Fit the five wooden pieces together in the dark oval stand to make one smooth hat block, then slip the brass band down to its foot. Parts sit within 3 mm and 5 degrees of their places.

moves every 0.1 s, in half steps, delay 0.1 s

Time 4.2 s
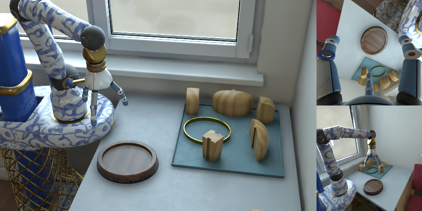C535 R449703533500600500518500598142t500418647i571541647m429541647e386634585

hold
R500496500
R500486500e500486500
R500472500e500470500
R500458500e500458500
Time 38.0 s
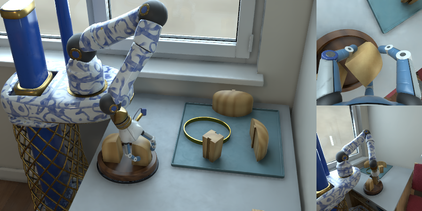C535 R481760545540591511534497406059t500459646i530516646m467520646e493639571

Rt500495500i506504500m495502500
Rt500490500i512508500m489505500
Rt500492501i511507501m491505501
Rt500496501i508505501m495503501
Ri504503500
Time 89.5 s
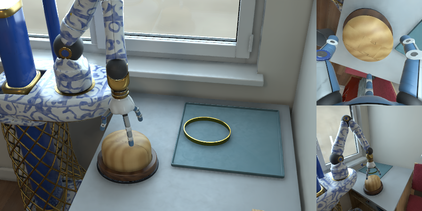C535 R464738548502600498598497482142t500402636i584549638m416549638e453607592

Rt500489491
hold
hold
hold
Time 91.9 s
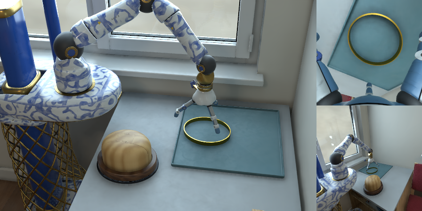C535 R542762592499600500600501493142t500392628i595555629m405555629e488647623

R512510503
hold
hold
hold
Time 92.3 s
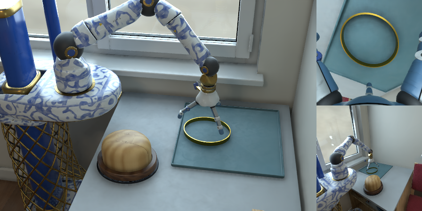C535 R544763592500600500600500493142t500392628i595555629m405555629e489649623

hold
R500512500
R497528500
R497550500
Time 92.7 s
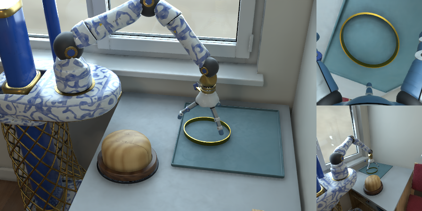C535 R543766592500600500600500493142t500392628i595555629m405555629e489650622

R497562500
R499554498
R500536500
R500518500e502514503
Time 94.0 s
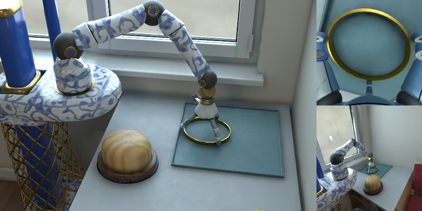C535 R543777592501600500600499493142t500403637i584549637m415549636e492658621

Rt500507503i492495504m508495505
Rt500514506i484491508m516491508
Rt500515507i482490509m519489509
hold
R500500500t500514506i483490508
R500492500m517490508
R500480500
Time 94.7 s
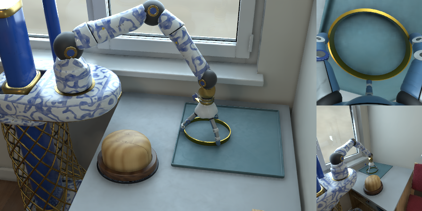C535 R543777592501600500600499493142t500405638i583548637m417548637e492657621

R500460500
R500448500
R500452500
R500466500
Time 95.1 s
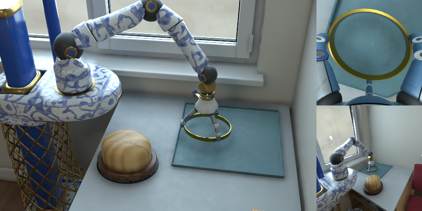C535 R543769592501600500600499494142t500405638i583548637m417548637e490651622

R502482499
hold
hold
hold
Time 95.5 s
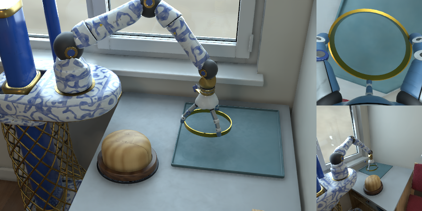C535 R543766592501600500600499493142t500405638i583548637m417548637e489650622

R497486500
R490472497
R474456487500498500500
R455448475
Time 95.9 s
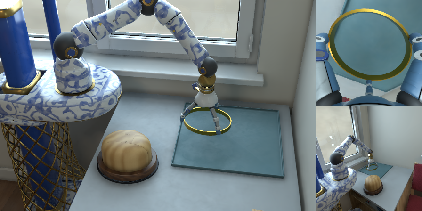C535 R541761591501600500600499494142t500405638i583548637m417548637e487645622

R435446462501498502500e467436490
R419450455501496502500
R406456449501494502500
R401460445
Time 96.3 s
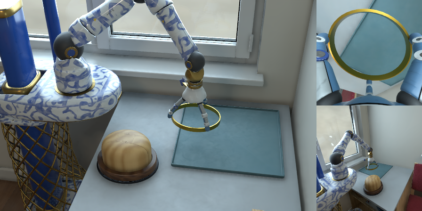C535 R525751582501600501600499497142t500405638i583548637m417548637e479631618

R399466442498496501500
R397468444500494503500
R397468444500494503500e457452465
R399470442500496503500
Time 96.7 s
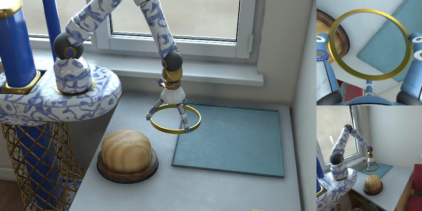C535 R504744570501600501600499501142t500405638i583548637m417548637e470618609

R398470445500496503500
R397472444500496503500
R396476442501496502500
R399482442501496502500
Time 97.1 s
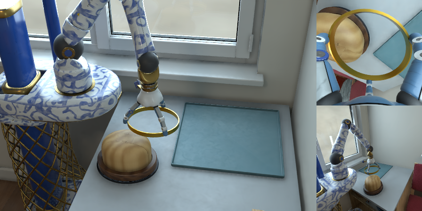C535 R483739559501600501600499504142t500405638i583548637m417548637e459610600

R408494448500496503500
R420506456500496503500e486496463
R438520467
R457530475498500501500
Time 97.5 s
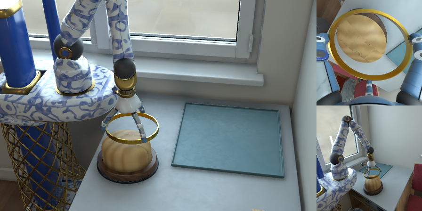C535 R466740550500600502600499507142t500405638i583548637m417548637e455608590

R475534484
R488528491
R496516498
hold
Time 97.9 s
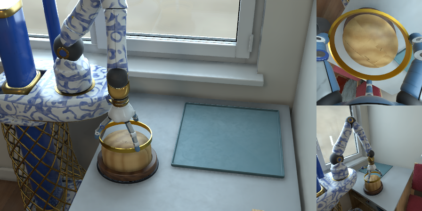C535 R463746547500600501600500507142t500405638i583548637m417548637e458611584

hold
hold
R500508500
R498520501
R497532502503502500500t500514506i483489508m516491508
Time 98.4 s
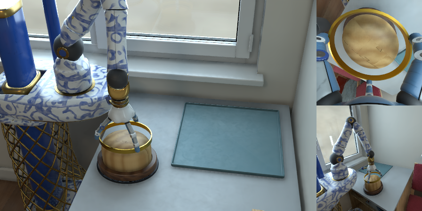C535 R463747548500600501600500507142t500405638i583548637m417548637e459612582

R497540502503504500500
R498544501
R500542500
R500532500
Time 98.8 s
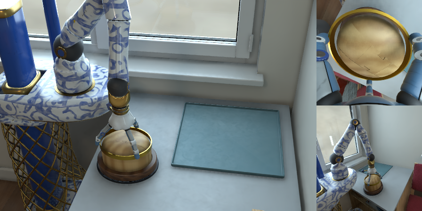C535 R463756548499600502600501505142t500405638i583548637m417548637e462617573

R500524500
R500518500
R500514500
hold
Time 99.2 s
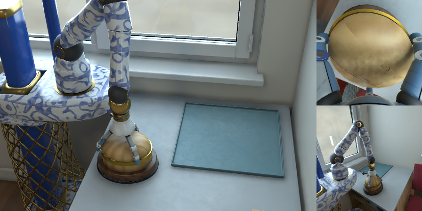C535 R463762548499600502600500506142t500405638i583548637m417549637e462620568

hold
hold
R499502498t500510505i486492507m512493506
R499504498t500503502i496497503m504498503
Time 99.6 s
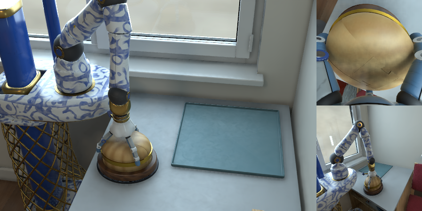C535 R463762548500600502600500505142t500405638i584548637m417549637e462621567

Rt500499500i501500500m499500500
Rt500499499i501500499m499500499
Rt500498498i501501499m497501498
Rt500497498i502501499m497502498
Rt500493494i506503497m494504496
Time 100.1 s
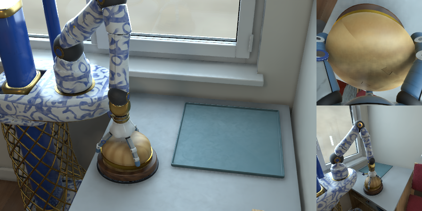C535 R463763548500600502600500505142t500403637i586550635m415549636e462621567

Rt500492494i508505495m494504496
Rm495503496
Rt500496497i502501498m497501498
R500496500t500503503i498498501m502498501
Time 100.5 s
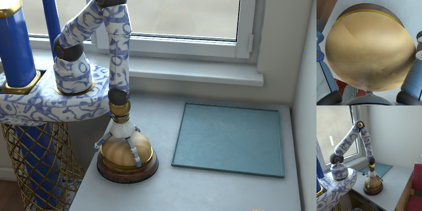C535 R463763548500600502600500505142t500395631i594554630m409553632e462621567

R501482502499500498500t500510508i492495506m508495506e501488524
R501468502t500512510i489494509m511493509e498478540
R501466502497500500500t500501501i498499501m501499501
R500472500t500504502i493496504m506496504
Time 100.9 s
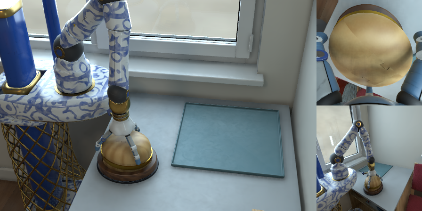C535 R463758548501600502600499505142t500404638i586549636m416548638e461617573

R500482500t500503501i495497503m503498502
R500492500t500506504i491495506m508495505
R500500500t500510505i485492508m514492507
R499506498t500515506i478488509m522488509
